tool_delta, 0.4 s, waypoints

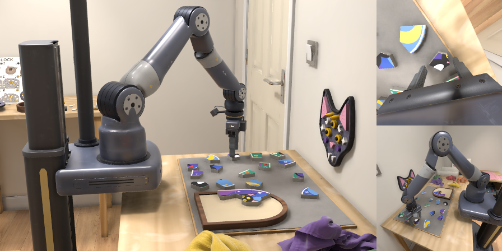R 168 561 1725, 0 100 0, 25 0 97, 67. Base. Camera 611, 0 26 97, 100 1 0

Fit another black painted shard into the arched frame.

R500499517500500500500 B500500500
